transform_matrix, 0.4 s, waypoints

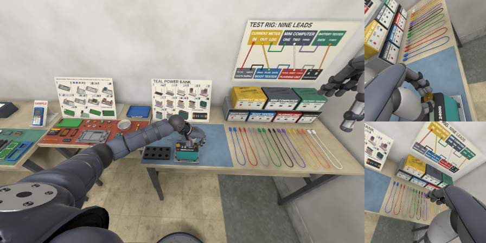R 444 -193 560, 0 0 -100, 100 0 0, 96, tips 15 -12 123, 21 106 124, 4 106 125, -13 107 122, -28 104 102. L 554 102 124, 0 1 -100, -64 77 1, 13, tips 16 -32 124, 23 -60 125, 6 -61 124, -10 -42 56, -22 -41 51. Base. Camera 125 28 740, 66 24 -71, 34 -94 0
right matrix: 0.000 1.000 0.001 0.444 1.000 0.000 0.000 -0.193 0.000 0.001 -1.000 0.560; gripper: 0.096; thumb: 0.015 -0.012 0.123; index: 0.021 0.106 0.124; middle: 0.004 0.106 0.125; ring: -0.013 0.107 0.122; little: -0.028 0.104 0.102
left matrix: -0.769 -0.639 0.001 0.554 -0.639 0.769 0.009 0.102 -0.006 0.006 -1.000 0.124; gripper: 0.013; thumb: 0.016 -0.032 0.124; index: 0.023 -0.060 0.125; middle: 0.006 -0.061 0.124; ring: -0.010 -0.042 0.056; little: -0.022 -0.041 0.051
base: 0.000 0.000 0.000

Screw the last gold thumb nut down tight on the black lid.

right matrix: 0.000 1.000 0.000 0.444 1.000 0.000 0.000 -0.192 0.000 0.000 -1.000 0.560
left matrix: -0.993 0.115 -0.003 0.555 0.115 0.993 0.007 0.104 0.004 0.006 -1.000 0.122; gripper: 0.000; thumb: 0.014 -0.037 0.123; index: 0.023 -0.058 0.124; middle: 0.006 -0.059 0.124; ring: -0.010 -0.042 0.058; little: -0.021 -0.040 0.053
